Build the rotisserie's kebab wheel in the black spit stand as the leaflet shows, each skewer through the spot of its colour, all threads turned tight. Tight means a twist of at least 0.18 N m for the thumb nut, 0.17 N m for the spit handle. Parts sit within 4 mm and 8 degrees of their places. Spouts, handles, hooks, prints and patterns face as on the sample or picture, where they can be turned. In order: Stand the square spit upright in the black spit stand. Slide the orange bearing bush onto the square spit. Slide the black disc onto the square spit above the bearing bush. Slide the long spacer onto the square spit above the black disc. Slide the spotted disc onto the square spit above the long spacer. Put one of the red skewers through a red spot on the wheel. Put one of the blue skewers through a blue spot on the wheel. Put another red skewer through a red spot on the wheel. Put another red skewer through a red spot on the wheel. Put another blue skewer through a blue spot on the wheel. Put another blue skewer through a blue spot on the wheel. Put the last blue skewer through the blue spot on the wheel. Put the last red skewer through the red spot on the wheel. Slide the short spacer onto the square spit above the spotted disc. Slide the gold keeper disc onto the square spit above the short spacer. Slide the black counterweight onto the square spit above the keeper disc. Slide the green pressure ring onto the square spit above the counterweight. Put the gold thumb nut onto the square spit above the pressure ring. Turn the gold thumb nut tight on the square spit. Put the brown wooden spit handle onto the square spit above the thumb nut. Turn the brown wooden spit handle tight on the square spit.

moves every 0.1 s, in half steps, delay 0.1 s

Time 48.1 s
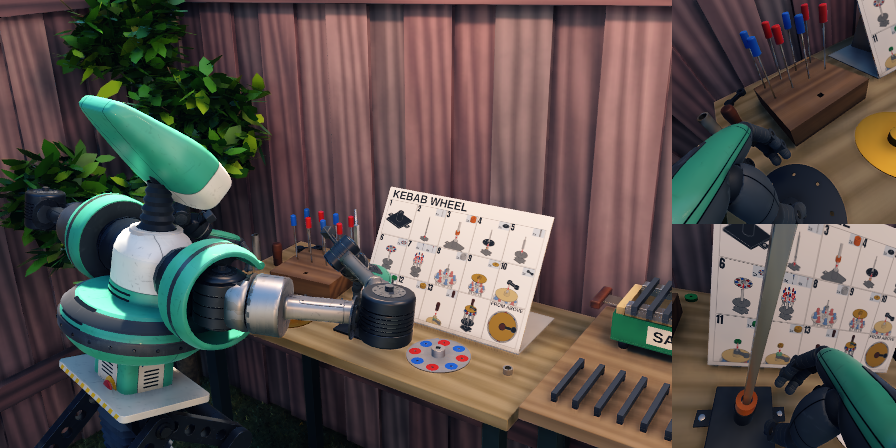C521 R513690636486594531589499546040t515519624i524574626m506574625r490540560l478540554e515644525 L421701698526593473428501431052t515486624i523419625m506420625r490460566l479461560e312638667

R565446426493500497500i499501500r500500503 L481534499497506497500t500501500i500501500m500501500r499500500l500499500
R566450423493500497500r500500502l500500502 L492518499t500492499i500506499m500505499r500500499l500500499
R568448423493500497500r500500502 L500504500t499504500i500499500m500499500r500500501l500500501
R567448425493500497500r500500502 Lt500503500
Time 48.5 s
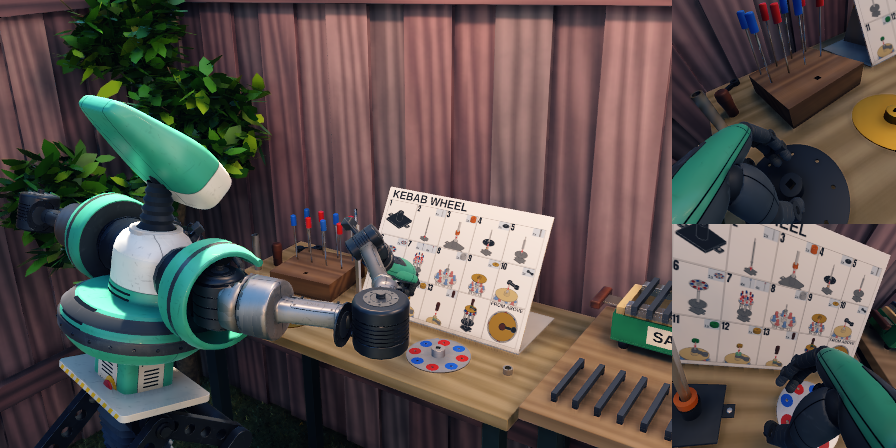C521 R527679620488596526589499546042t515519624i523575626m506575625r490540564l478540558e511639510 L418706698527592471426501433042t515480624i523424625m506424625r490460565l478461559e311638666

R567448425493500497500r500500502l501500501
R567448425493500497500
R568446423493500497500l500500501
R567448425493500497500
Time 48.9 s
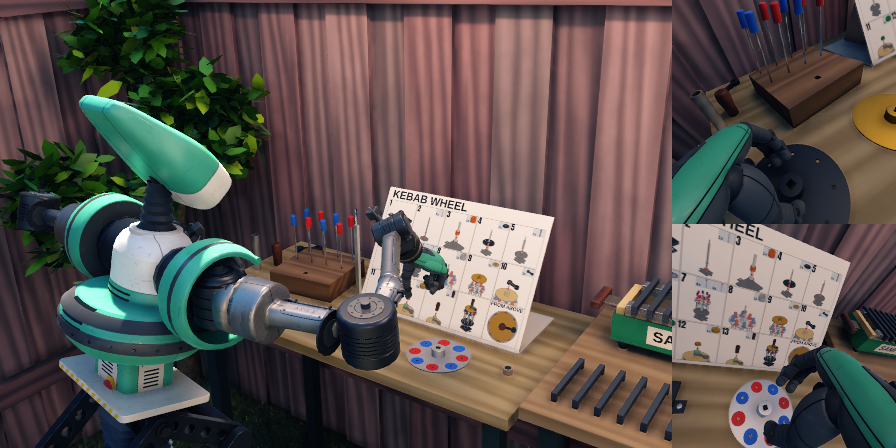C521 R541669604490597521589499546042t515519624i523575626m506575625r490540566l479540559e506636500 L418706698527592471426501433048t515485624i523422625m506422625r490460566l478461559e312638666

R566448425493500497500
R565450426493500497500
R558456434494500498500
R545466451496500499500
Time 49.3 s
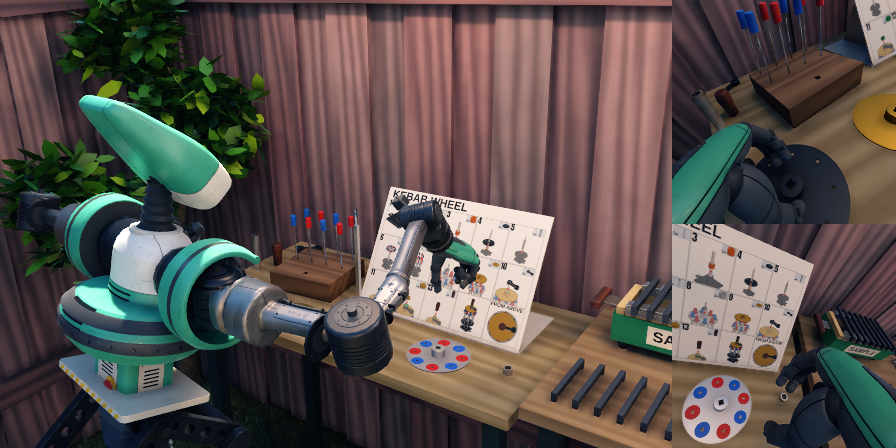C521 R554658589492598517588500547042t515519624i523575626m506575625r490540566l478540559e502635495 L418706698527592471426501433048t515485624i523422625m506422625r490460566l478461559e312638666

R527478470
R511490487498500499500
hold
hold
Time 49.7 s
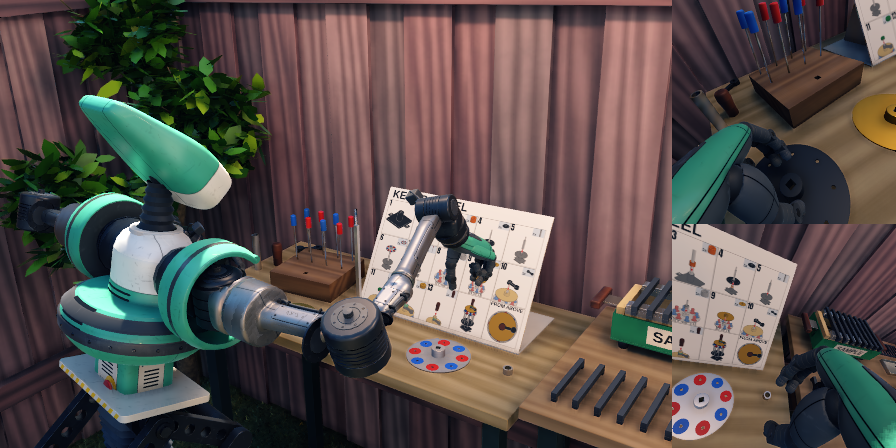C521 R558656585492598516588500547042t515519624i523575626m506575625r490540566l478540559e502635494 L418706698527592471426501433048t515485624i523422625m506422625r490460566l478461559e312638666

hold
L498520499t500495500i500505500m500504500
L497538501
L497532501t500495500i500505500m500504500
Lt500496500i500505500m500504500
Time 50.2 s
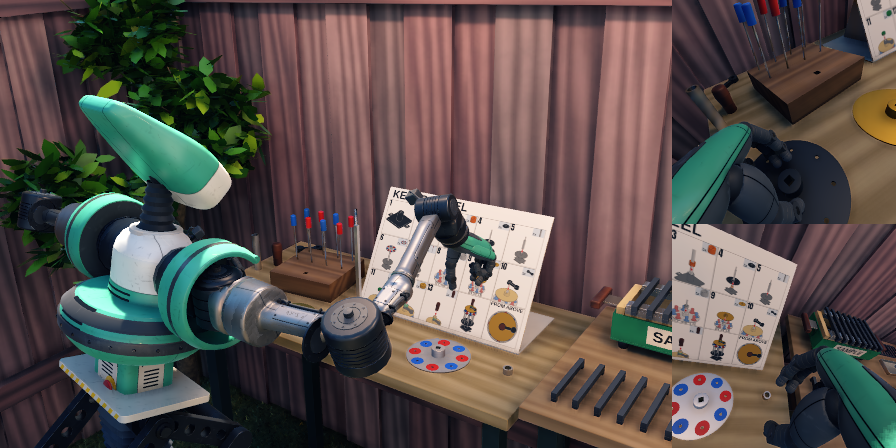C521 R558656585492598516588500547042t515519624i523575626m506575625r490540566l478540559e502635494 L418710699527592471426501433041t515481624i523426625m506425625r490460566l478461559e313638667

Lt500496500i500505500m500504500
Lt500496500i500505500m500504500
Lt500496500i500505500m500504500
L500500500t500496500i500505500m500504501
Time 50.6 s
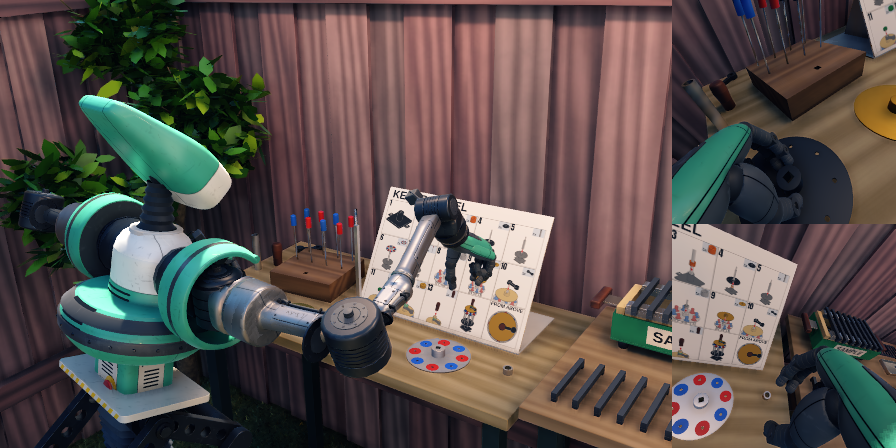C521 R558656585492598516588500547042t515519624i523575626m506575625r490540566l478540559e502635494 L418711698527592471426501433031t515477624i523431626m506430625r490460566l478461559e313638667

Lt500496500i501500500m500504501
Lt500501500m500505500
Lt500499499i500503499m500501499
Lt500489498i499508499m500505498r500500499l501500499
Lt501482495i498511497m500508496r500500497l501500497
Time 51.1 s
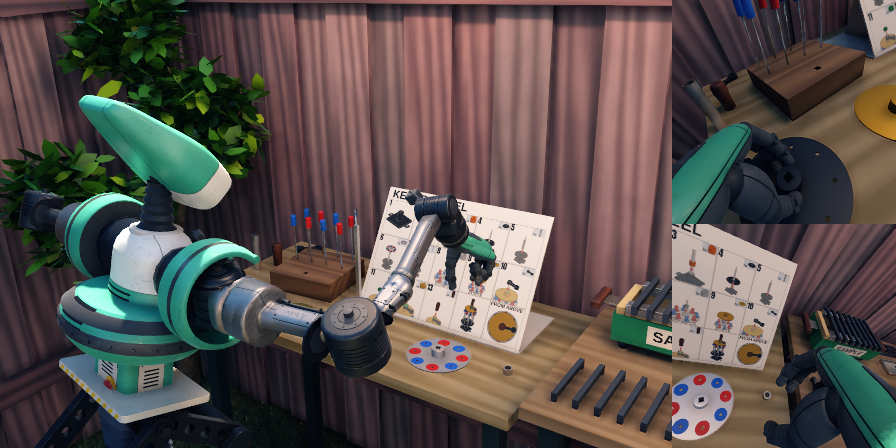C521 R558656585492598516588500547042t515519624i523575626m506575625r490540566l478540559e502635494 L418711699527592471426501433027t515475624i524433626m506433625r490460566l478461559e313638667

Lt501482495i498511497m500509497
Lt502482495m500509497r500500497
Lr500500497l501500498
Ll501499498
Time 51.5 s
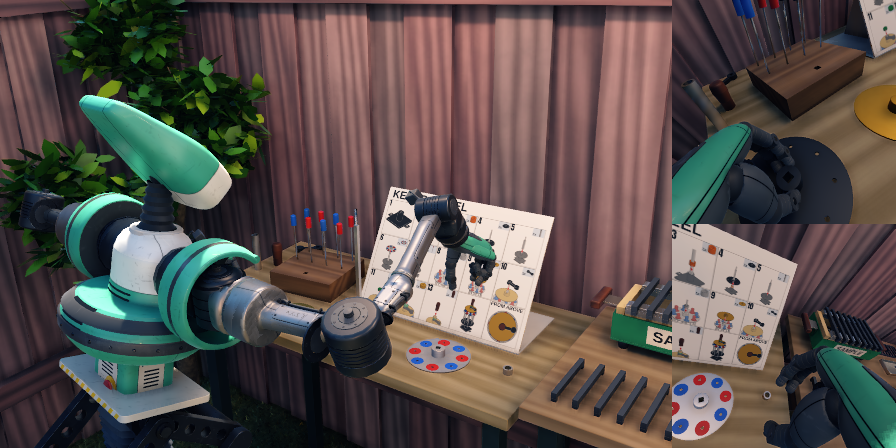C521 R558656585492598516588500547042t515519624i523575626m506575625r490540566l478540559e502635494 L418711699527592471426501433024t515473624i524434626m506434625r490460562l479460556e313638667

Lr500500497l500500498
Lr500500497l500500498
L500496500
L503476497r500499497l500499498
L511450494
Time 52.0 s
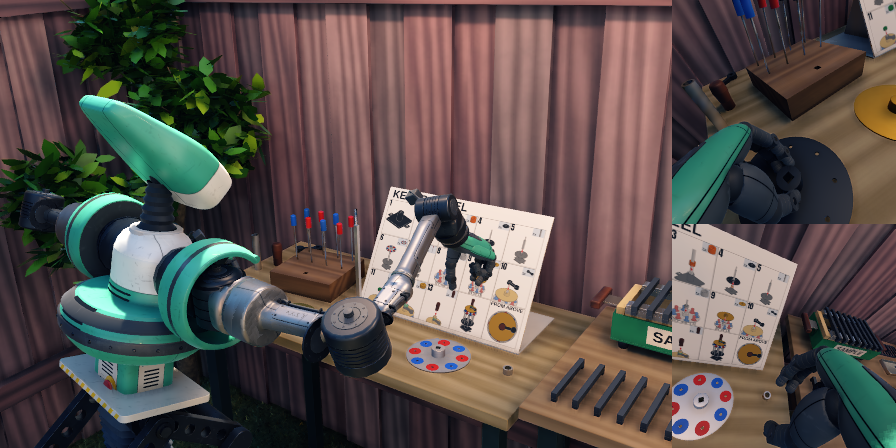C521 R558656585492598516588500547042t515519624i523575626m506575625r490540566l478540559e502635494 L418710698527592471426501433024t515473624i524434626m506434625r490460558l479460553e313638667

L532426483501504498500t502480494i499512497m500510497l500499498
L554414472501506498500t503477493i499513496m500511496r499499499l500499499
L566412463500508500500t503475491i498514495m500512495l500499499
L566414461498508499500i497514496m499512495r500498499
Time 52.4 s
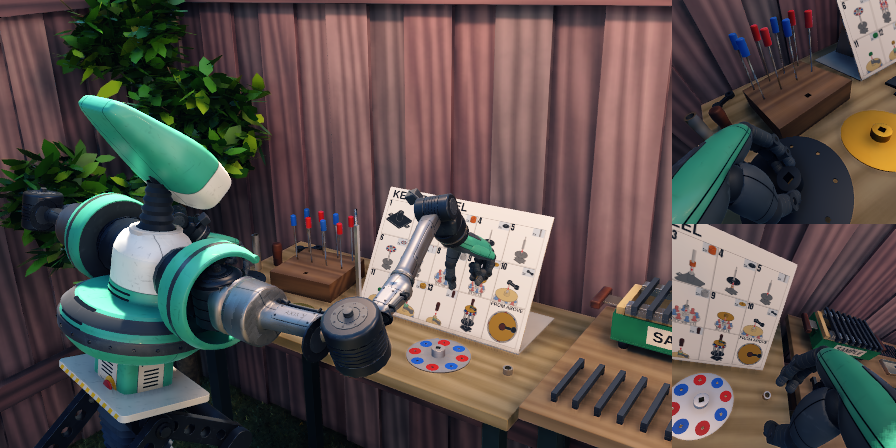C521 R558656585492598516589500547042t515519624i523575626m506575625r490540566l478540559e502635494 L427694693526592471424501436024t515473624i525435625m507434625r490458556l478459551e315638670

L566414461498508499500
L566414461500508500500t503475492
L566414463500508500500
L566414463501508498500
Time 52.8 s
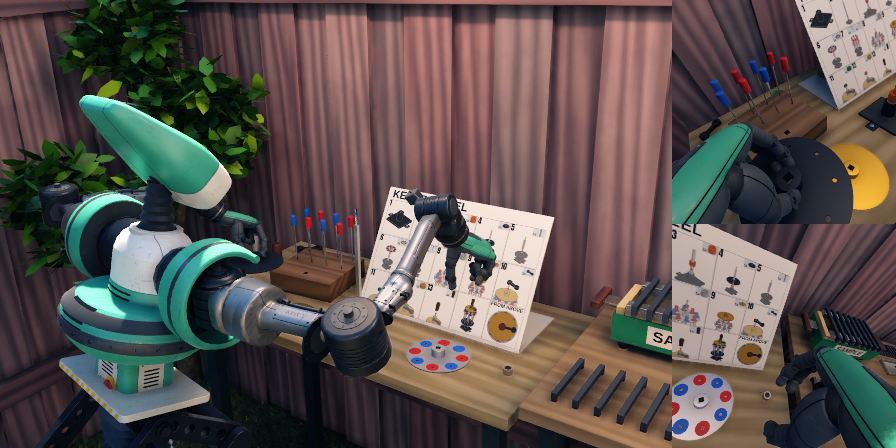C521 R558656585492598516589500547042t515519624i523575626m506575625r490540566l478540559e502635494 L441677685524592469420501440024t515473624i523434626m505435625r490457556l478458551e325637678

L566414463501508498500
L565416461500508500500e574478542
L565414461500508500500e578472537
L565414461500508500500e576468531
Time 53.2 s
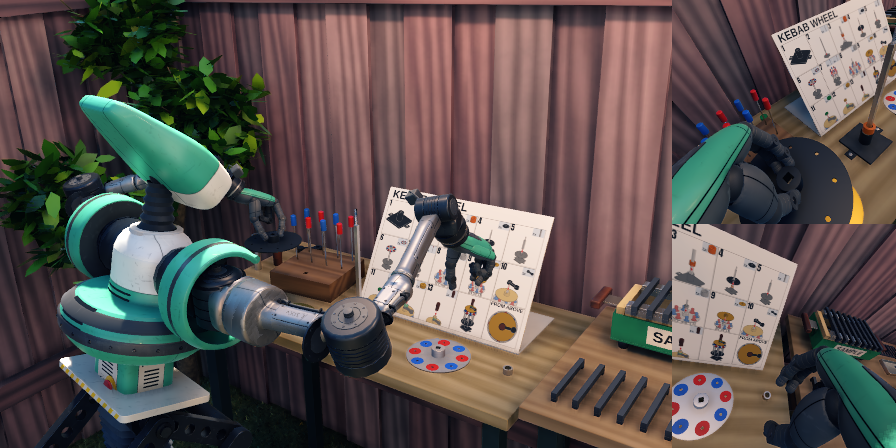C521 R558656585492598516589500547042t515519624i523575626m506575625r490540566l478540559e502635494 L454660677522592468417501445024t515473624i523434626m505435625r490457556l478458551e339633687

L565414461499508497500e581468525
L564416463499508497500e585462518
L565416461500510500500e587458512
L567420459500508500500e588458506
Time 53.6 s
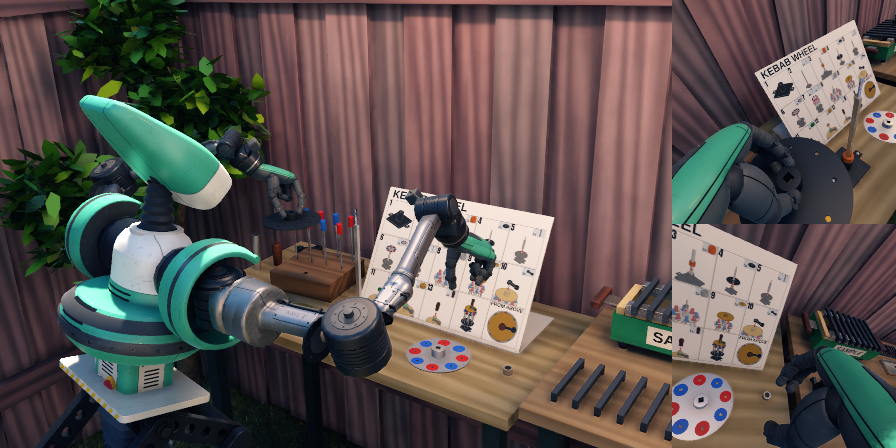C521 R558656585492598516589500547042t515519624i523575626m506575625r490540566l478540559e502635494 L468643670520592467413501450024t515473624i523434626m505435625r490457556l478458551e357625691

L573428455501508498500e590462500
L578440453501508498500e593462491
L586458450500508500500e600468485
L591472447500508500500e597468477
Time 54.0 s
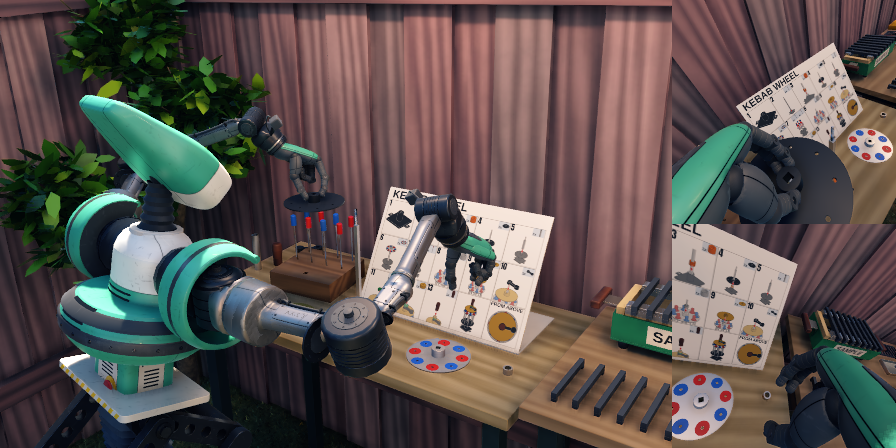C521 R558656585492598516589500547042t515519624i523575626m506575625r490540566l478540559e502635494 L484631660518592466410501455024t515473624i523434626m505435625r490457556l478458551e377617690

L594488446500508500500
L589494448501506498500
L565506459501506498500
L540512475
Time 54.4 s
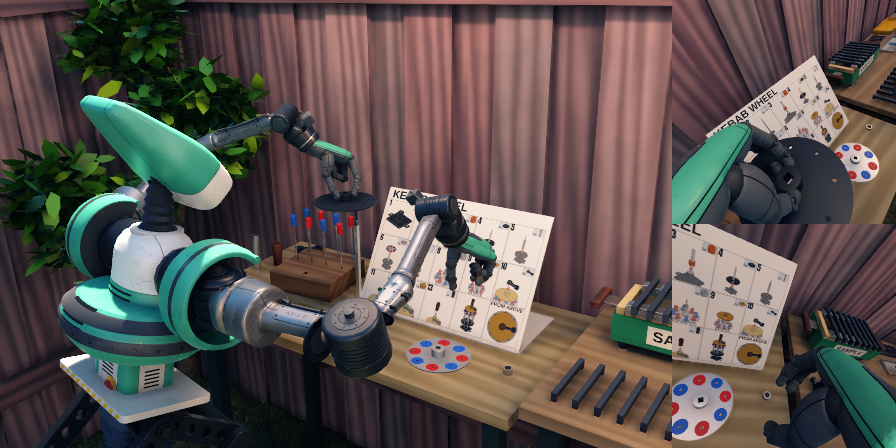C521 R558656585492598516589500547042t515519624i523575626m506575625r490540566l478540559e502635494 L502630649515592465408500460023t515473624i523434626m505435625r490457556l478458551e395614684

L517510489
hold
hold
hold
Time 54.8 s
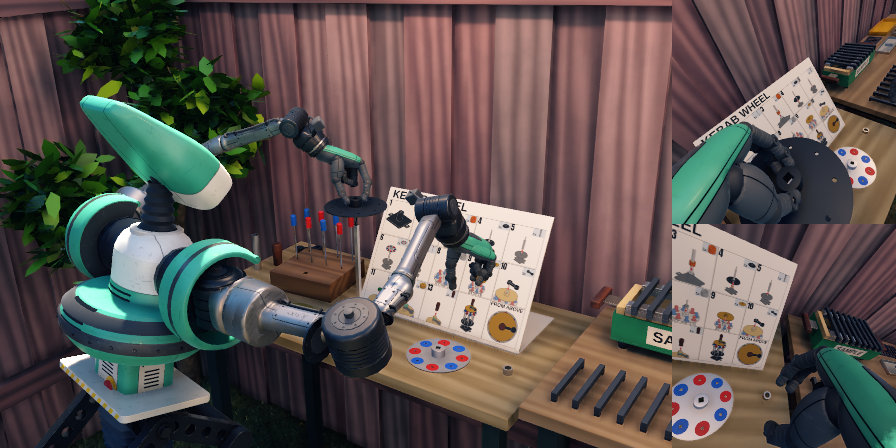C521 R558656585492598516588500547042t515519624i523575626m506575625r490540566l478540559e502635494 L504631648516592465408501461024t515473624i523434626m505435625r490457556l478458551e397615683

L500496500
hold
hold
L497500501501498498500
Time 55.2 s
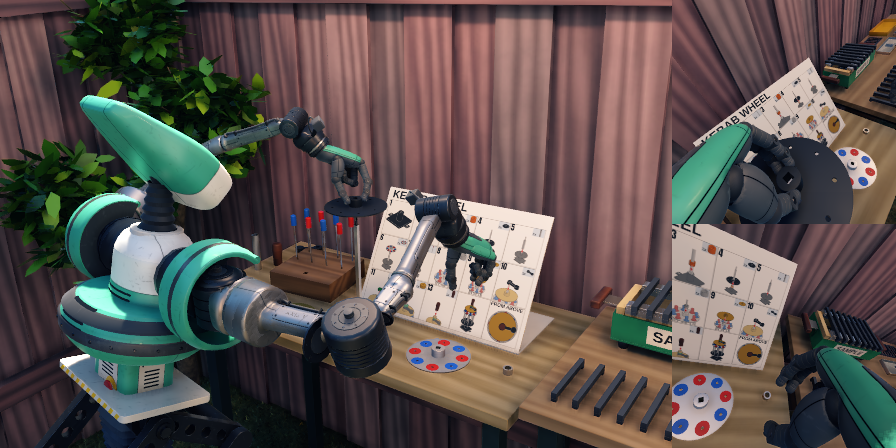C521 R558656585492598516588500547042t515519624i523575626m506575625r490540566l478540559e502635494 L504631648516592465408501461024t515473624i523434626m505435625r490457556l478458551e397615683

L497506501503496497500
L497526501503496499500
L498542499
L498546499e493514508
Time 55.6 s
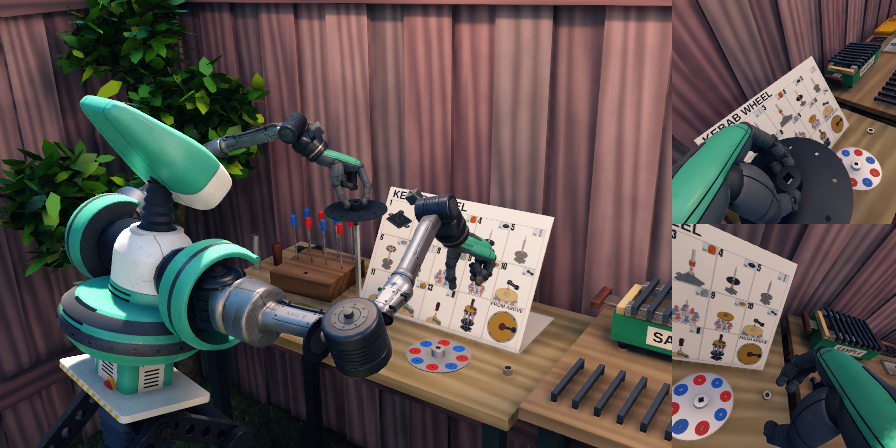C521 R558656585492598516588500547042t515519624i523575626m506575625r490540566l478540559e502635494 L504637648517593467409502459024t515473624i523434626m505435625r490457556l478458551e396617684

L498538499e493510506
L498526499t502475492m500511496e494506504
L498514499
L498506499
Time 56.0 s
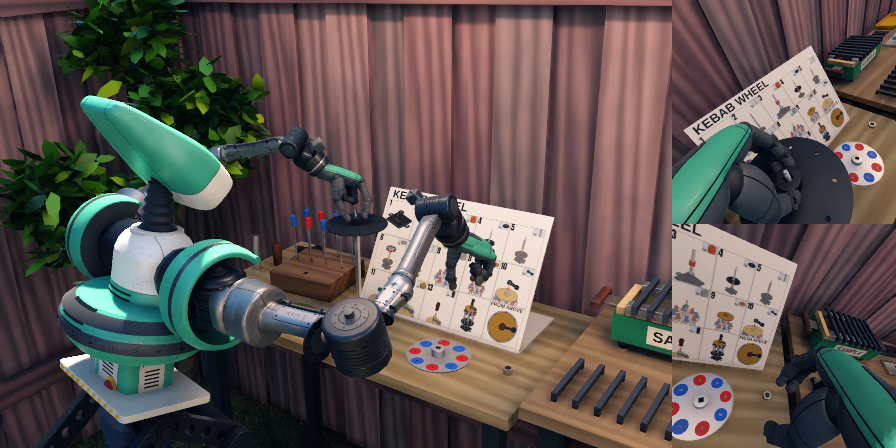C521 R558656585492598516588500547042t515519624i523575626m506575625r490540566l478540559e502635494 L504643648517593466409502459024t515473624i523434626m505435625r490457556l478458551e395618685

hold
hold
hold
hold
hold
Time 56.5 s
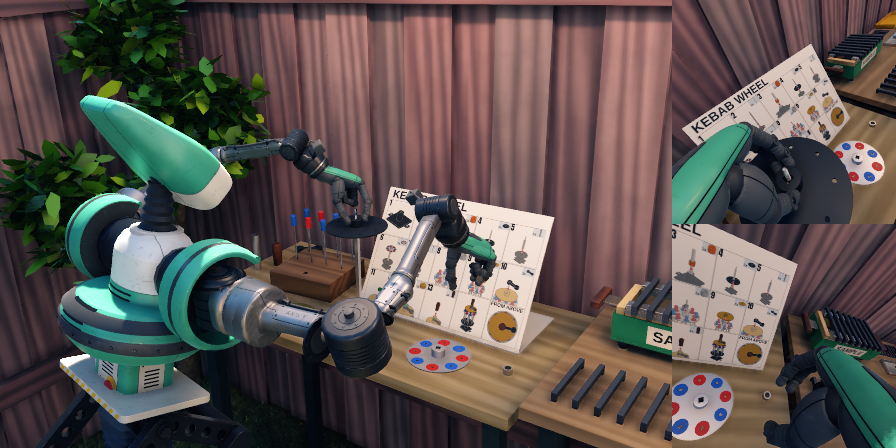C521 R558656585492598516588500547042t515519624i523575626m506575625r490540566l478540559e502635494 L504644648517593467409502459024t514473624i523434626m505434625r490457556l478458551e395619685

L498494499
hold
hold
hold
L498524499
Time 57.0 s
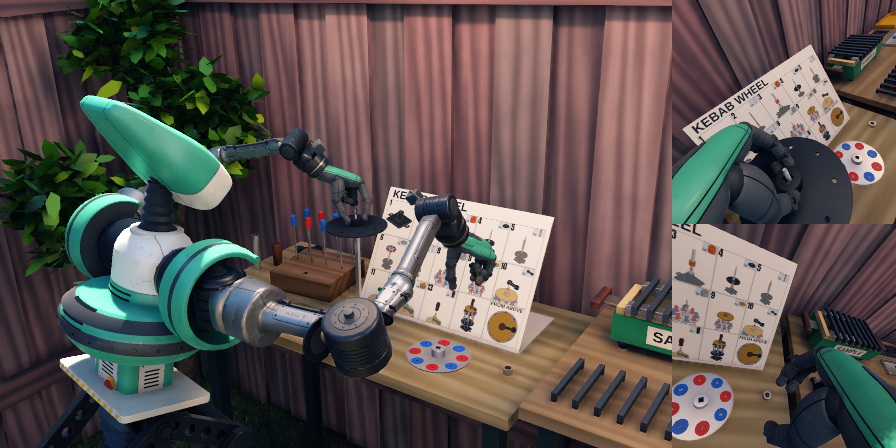C521 R558656585492598516588500547042t515519624i523575626m506575625r490540566l478540559e502635494 L504644648517593467409502459024t514473624i523434626m505434625r490457556l478458551e395618685

L498554499500502500500
L498582499
L499592502500502500500
L499600502500504500500e495538509
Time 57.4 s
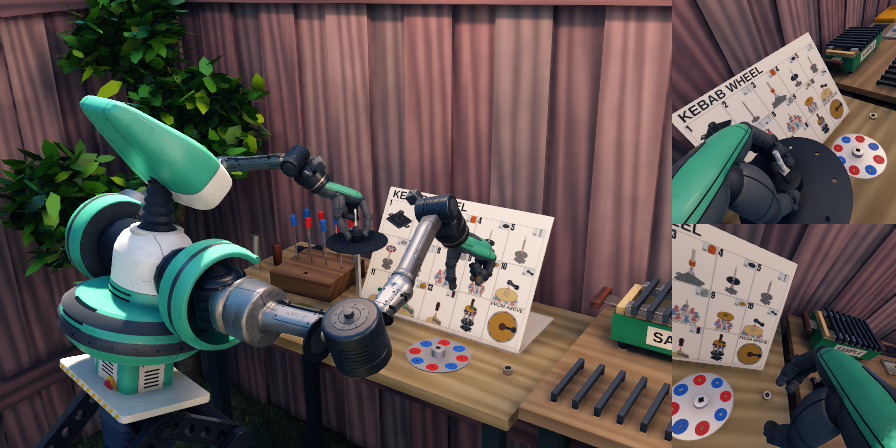C521 R558656585492598516588500547042t515519624i523575626m506575625r490540566l478540559e502635494 L504659648517593466408502460024t514473624i523434626m505434625r490457556l478458551e394625687

L498600499e495536507
L498600499500502500500e498540506
L498598499500502500500e503544503
L498586499501504498500e502538501
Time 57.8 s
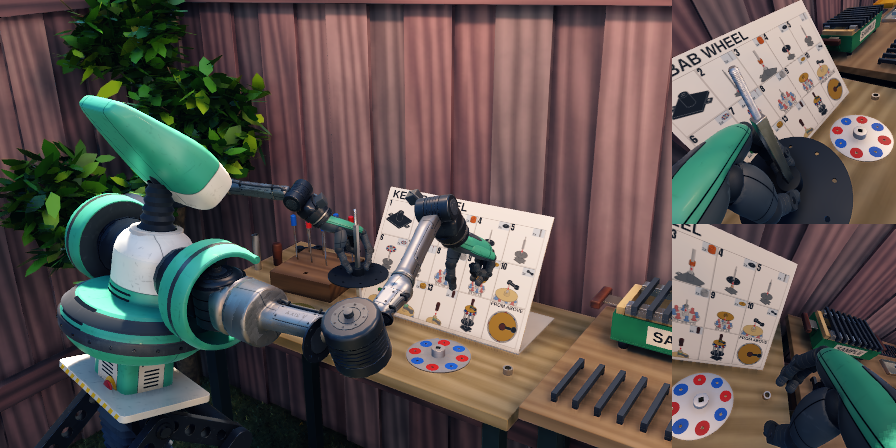C521 R558656585492598516589500547042t515519624i523575626m506575625r490540566l478540559e502635494 L504680648516593466407502462024t514473624i523434626m505434626r490457556l478458551e394634688

L498572499e500532500
L498548499e503522499
L498530499
L500508500500500500500
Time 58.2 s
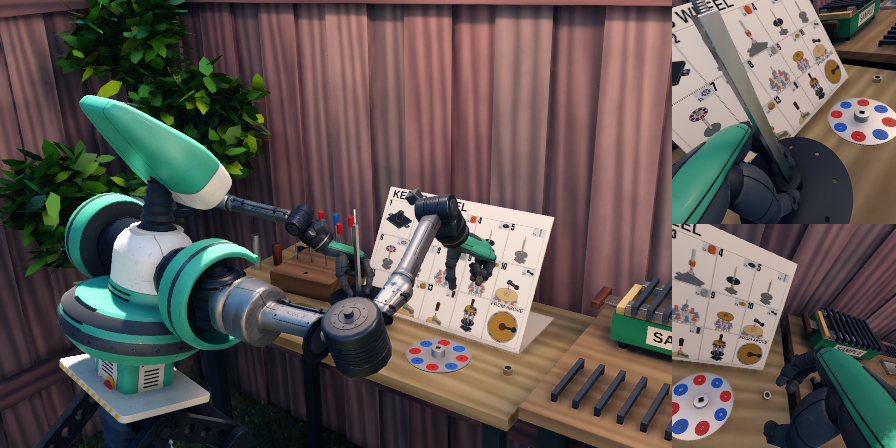C521 R558656585492598516589500547042t515519624i523575626m506575625r490540566l478540559e502635494 L504692648516592466407503463023t514473624i523434626m505434626r490457556l478458551e394639688

L498500499
hold
hold
Lt504477492m500510496
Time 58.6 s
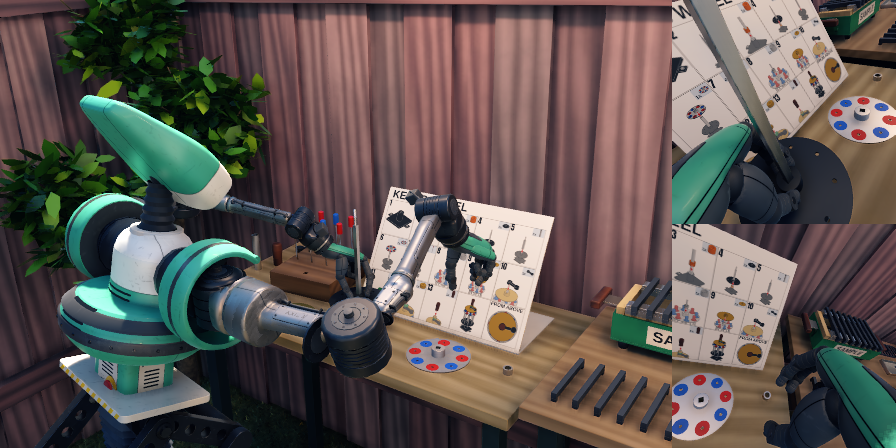C521 R558656585492598516588500547042t515519624i523575626m506575625r490540566l478540559e502635494 L504692648516592465407502463023t514473624i523434626m505434626r490457556l478458551e394639688

L500498500t502488497i499507498m500505498
Lt499500500i500499500m500500501
L498496499t500501500m500499500
Lt500501500i500499500m500498500
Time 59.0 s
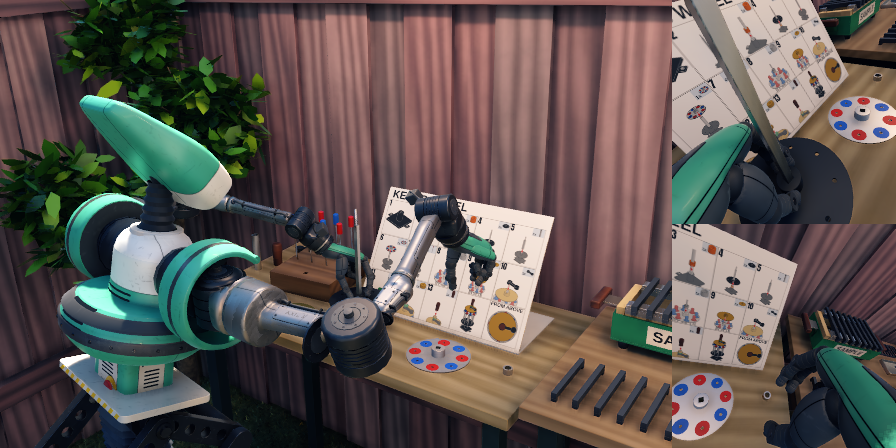C521 R558656585492598516588500547042t515519624i523575626m506575625r490540566l478540559e502635494 L504692648516592466407502463027t514475624i524432626m505433626r490457556l478458551e394639688

Lt500502500i500498500m500498499
L499496502t500503500i500497500m500497500
L491488518t500507500i500492500m500493500r500501502l500501501
L479480537t501505500i500494499m501494500r500502506l501502505
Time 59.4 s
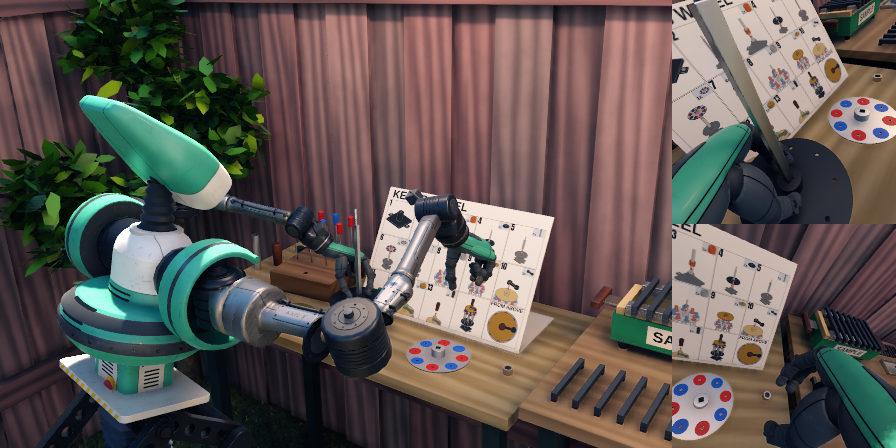C521 R558656585492598516588500547042t515519624i523575626m506575625r490540566l478540559e502635494 L503691649516593466407502463034t514478624i524428626m505429626r490457556l478458551e393639688

L458478552500498500500i500497499r500501505l500502504
L441482559r500501503l501502504e431488518
L424488563499496502500r500502503l501502503e414488518
L415490566499494502500r500502504e405494513
